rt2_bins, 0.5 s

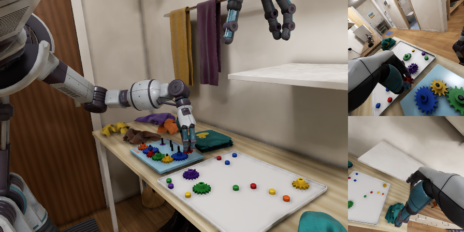R 566 -352 525, 0 0 -100, 100 0 0, 119, tips 21 -14 152, 30 130 154, 6 130 155. L 582 108 98, 0 -2 -100, 11 99 -2, 12, tips 22 -42 153, 33 -73 154, 9 -75 154. Camera 165 -845 518, 35 90 -26, 92 -38 -8

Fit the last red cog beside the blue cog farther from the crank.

0 128 128 128 128 128 128 0 128 128 128 128 128 128 128 128 128 132 203 130 128 128 131 255 128 128 128 128 128 128 128 128 128
